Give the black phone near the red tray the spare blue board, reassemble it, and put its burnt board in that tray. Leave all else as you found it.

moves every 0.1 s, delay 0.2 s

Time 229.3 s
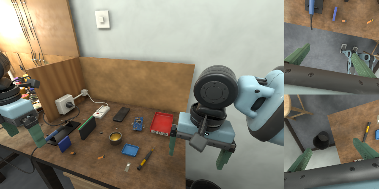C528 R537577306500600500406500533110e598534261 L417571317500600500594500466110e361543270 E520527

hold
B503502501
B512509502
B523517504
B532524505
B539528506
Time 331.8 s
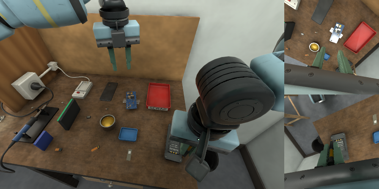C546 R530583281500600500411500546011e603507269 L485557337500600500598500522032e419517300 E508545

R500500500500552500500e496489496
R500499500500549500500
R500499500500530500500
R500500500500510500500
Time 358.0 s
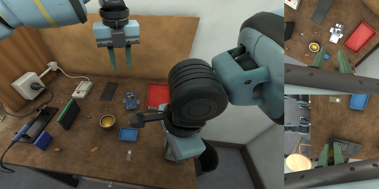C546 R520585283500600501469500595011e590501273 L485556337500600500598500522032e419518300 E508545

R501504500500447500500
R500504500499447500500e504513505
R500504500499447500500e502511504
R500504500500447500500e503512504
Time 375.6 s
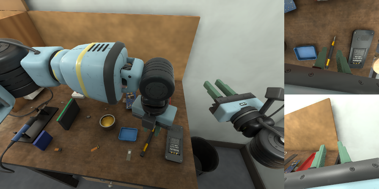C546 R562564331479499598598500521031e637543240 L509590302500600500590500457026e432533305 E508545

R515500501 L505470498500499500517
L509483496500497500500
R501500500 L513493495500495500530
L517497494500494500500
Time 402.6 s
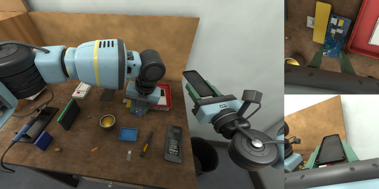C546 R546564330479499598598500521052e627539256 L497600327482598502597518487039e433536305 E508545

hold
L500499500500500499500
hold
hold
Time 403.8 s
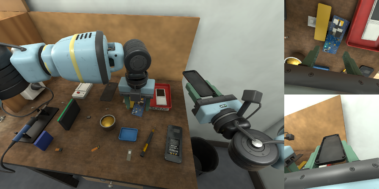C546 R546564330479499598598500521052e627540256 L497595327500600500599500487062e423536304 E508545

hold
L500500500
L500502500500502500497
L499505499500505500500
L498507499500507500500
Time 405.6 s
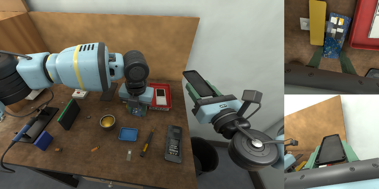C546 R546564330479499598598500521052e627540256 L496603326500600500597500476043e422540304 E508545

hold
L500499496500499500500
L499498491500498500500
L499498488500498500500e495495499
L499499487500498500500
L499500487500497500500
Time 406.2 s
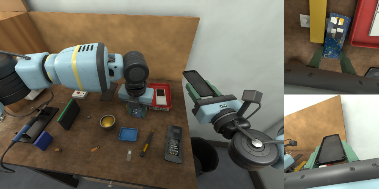C546 R546564330479499598598500521052e627540256 L496602323500600500597500478043e421540304 E508545

L499500487
L499501487499498500500
L499502489500498500511
L500501494500499500500
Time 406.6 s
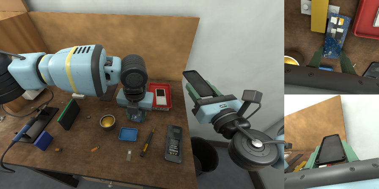C546 R546564330479499598598500521052e627540256 L496602318500600500598500481043e419539304 E508545

hold
L500500500
L500499500
L500493501
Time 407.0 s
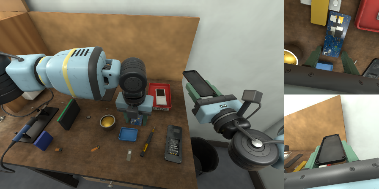C546 R546564330479499598598500521052e627539256 L496602315500600500598500482054e419540304 E508545

L501486504500500500507
L502482511
L503481517500500500508
L503483518
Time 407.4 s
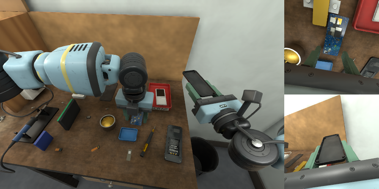C546 R546564330479499598598500521052e627539256 L496597318500600500598500482061e420537304 E508545

L503487515
L502492509
hold
hold
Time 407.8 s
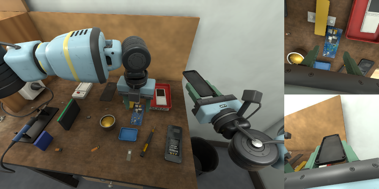C546 R546564330479499598598500521052e627540256 L497591324500600500598500482064e422535304 E508545

hold
L500508501e500501500
L499516502500499500500e499504500
L499521502
L499521502
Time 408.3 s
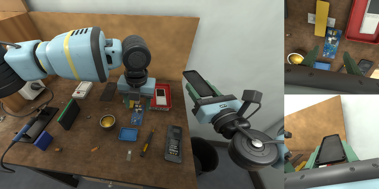C546 R546564330479499598598500521052e627540256 L497594324500600500598500482064e422536304 E508545

L500517501
L500512500
L500506500
hold
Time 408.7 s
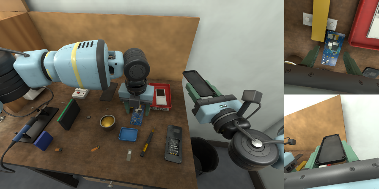C546 R546564330479499598598500521052e627540256 L497602325500600500599500483064e422540304 E508545

L500501500500500500476
hold
hold
hold
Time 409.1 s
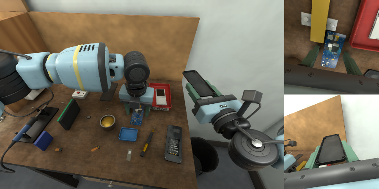C546 R546564330479499598598500521052e627540256 L497603325500600500599500483050e422540304 E508545

hold
L500501500500500500496
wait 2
L500489500
L500475500
L500461500
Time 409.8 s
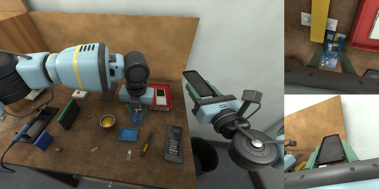C546 R546564330479499598598500521052e627540256 L497601325500600500599500483043e422539304 E508545

L500453500e500474498
L500448500e501471497
R498500500 L502448499e504473497
R488500499 L508449500500497500500e511475497
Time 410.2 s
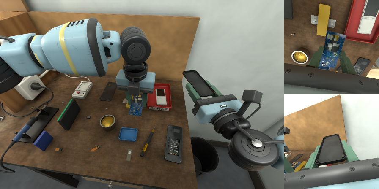C546 R546564330479499598598500521052e627540256 L497582325500600500599500483043e422529303 E508545

R477500498 L517453502500494500500e521474497
R464500498 L529461504500490500500
R456499498 L540470505500485500500
R460500497e464504531 L544481506500483500500
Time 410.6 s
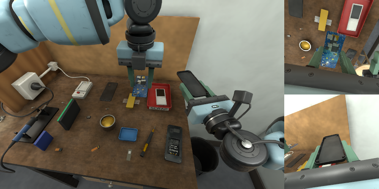C546 R536564329479499598598500521052e620541265 L504561326500600500600500492043e431518302 E508545

R471500497 L544490506500484500500
R484499499 L537496504500486500500
L527499503501490500500
L514501503501495500500
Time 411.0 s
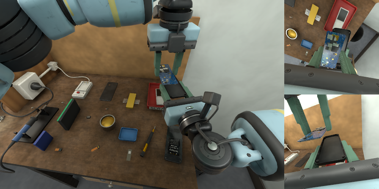C546 R523564328479499598598500521052e608542274 L523555328500600499599500516043e452515300 E508545

hold
hold
L500500500
L500501499
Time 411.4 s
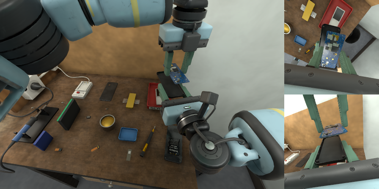C546 R523564328479499598598500521052e608542274 L526555329500600500598500521043e456515299 E508545

L497505498
L493509498
L492511498
L495510498
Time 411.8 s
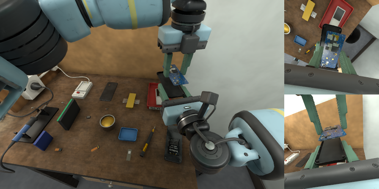C546 R523564328479499598598500521052e608542274 L525557328500600500598500521043e454516300 E508545

L497508499e493501501
L499507500
L500507500
L500507500500499500500
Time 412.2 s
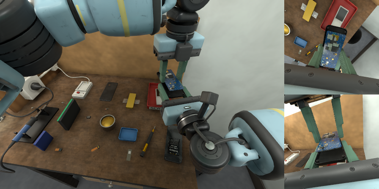C546 R523564328479499598598500521052e608542274 L523561328500600500598500521043e451517301 E508545

hold
L500501500500500500511
hold
hold
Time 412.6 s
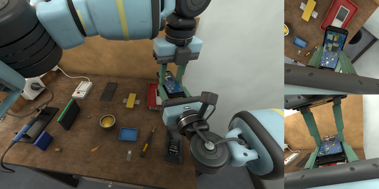C546 R523564328479499598598500521052e608542274 L523563328500600500598500521050e451518301 E508545

hold
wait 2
L500492500
L500483500
L500479499
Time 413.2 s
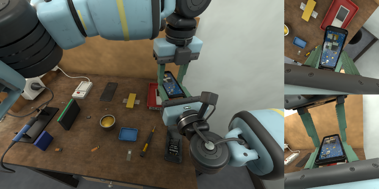C546 R523564328479499598598500521052e608542274 L523562328500600500598500521054e451518301 E508545

R502500500 L500481499
R512500501 L500489500
R525500502 L500497499500501500506
R537500502 L501500490500504500500
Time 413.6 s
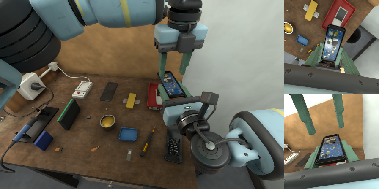C546 R525564328479499598598500521052e610542273 L523554328500600500598500521054e453515299 E508545

R546500502e539492464 L503501480500508500513
R550500503 L505504471500513500500e494498500
R551500504 L506509465500516500500e494501501
R551500503 L505518463500516500500e495506503
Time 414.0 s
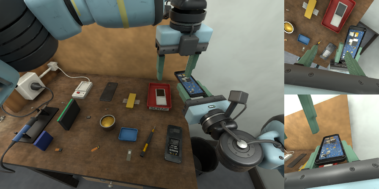C546 R544564330479499598598500521052e626539258 L525555320500600500600500509072e451514300 E508545

R549501503 L505527464500514500500e496511504
R541501503 L505534466500513500500e500516505
R530500502 L505539470499512500500e502519505
R516500501 L504542477499509500500e504519504
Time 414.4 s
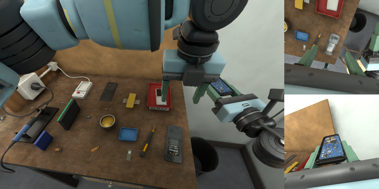C546 R565565331479499598598500521052e637539239 L527566304500600501599500487072e449519301 E508545

L502541485500506500500
L501533492500503500500
R500499500 L501524497
L500513499
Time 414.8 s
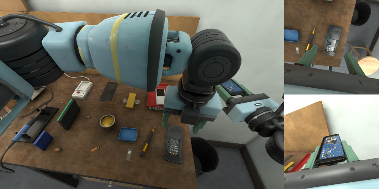C546 R569564331479499598598500521052e639539235 L528583296500600500597500476072e451527303 E508545

L500504500
hold
hold
L500506499500501500500
L499514497
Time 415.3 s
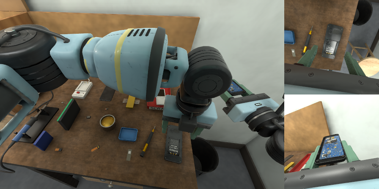C546 R569564331479499598598500521052e639539235 L528586296500600500597500476072e451529303 E508545

L498522495
L498525495
L499523496e500510501
L499519499e502505500
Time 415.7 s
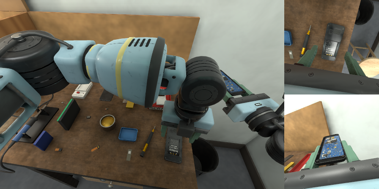C546 R569564331479499598598500521052e639539235 L528594294500600500597500476072e451534304 E508545

L500514500e501506500
L500510500
L500506500
hold
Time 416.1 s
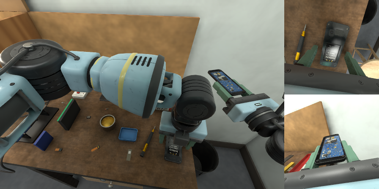C546 R569565331479499598598500521052e639539235 L527602294500600500597500476072e451537304 E508545

hold
L500500500500500500460
L500500500500500500460
L500500500500500500460
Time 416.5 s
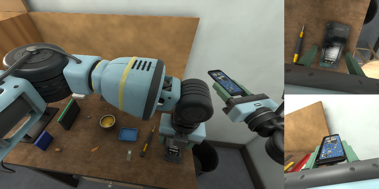C546 R569565331479499598598500521052e639539235 L527603294500600500597500476066e451537304 E508545

L500500500500500500460
L500500500500500500490
L500500500500500500490
L500500500500500500490
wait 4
L500489500
L500477500
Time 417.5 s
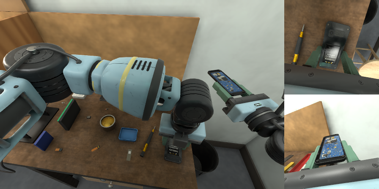C546 R569565331479499598598500521052e639539235 L527603294500600500597500475052e451537304 E508545

L500465500
L499457499
L500453499e499472497
L500453501
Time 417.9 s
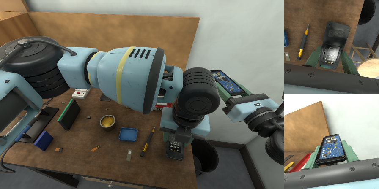C546 R569565331479498598598500521052e639539235 L527591294500600500597500476052e450530304 E508545

L500453506500499500500
R498499500 L499455514500496500500
R488500500 L499461525500491500500
R475500499 L499468533500487500500
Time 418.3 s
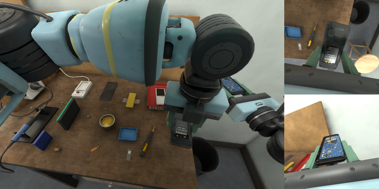C546 R569564331479498598598500521052e639539235 L527569295501600500597499477052e450518301 E508545

R462500498 L498476539500485500500e504487496
R453500497 L498482542500484500500e505490496
R450500497 L498489543500484500500e509495497
R450500497 L498495541500485500500
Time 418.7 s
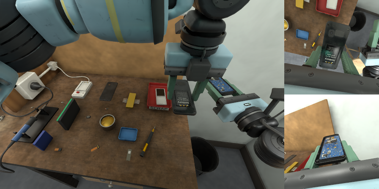C546 R556564330479498598598500521052e632539250 L527557311500600500600500497052e451514300 E508545

R449499497e462503544 L499498534501487500500
R451499496e459503540 L499501525501491500500
R459499497e464504531 L500501513501495500500
R470500498e473505521
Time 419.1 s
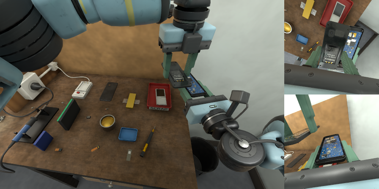C546 R534564329479499598598500521052e615541269 L526554327500600499598500518052e456514299 E508545

R484500498e485502511
R495499499
hold
hold
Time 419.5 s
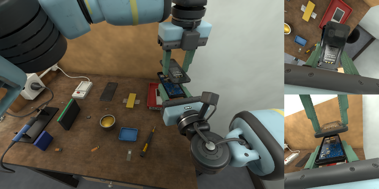C546 R523564328479499598598500521052e608542274 L526554329500600500598500521052e456514298 E508545

L497506495
L494512491
L494513491
L496512493
